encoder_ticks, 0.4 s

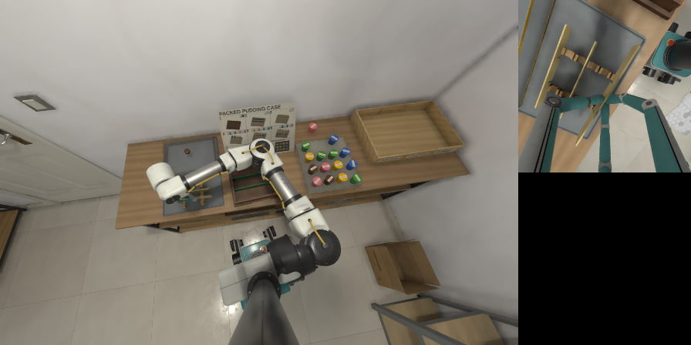R joints 92 -4 -83 101 89 -97 -64, 429 227 113, 0 0 -100, -98 19 1, 0, tips 0 -7 198, 4 3 199, -3 3 199. Torso joints 299. Base. Camera 100 -19 980, 37 -13 -92, -32 -95 0
3099,1998,1107,3197,3065,939,1320,0,0,-7,198,4,3,199,-3,3,199,299,0,0,2048

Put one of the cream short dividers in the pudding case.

3086,2114,1128,3303,3083,933,1531,45,0,20,186,-29,-17,178,29,-17,178,299,0,0,2048
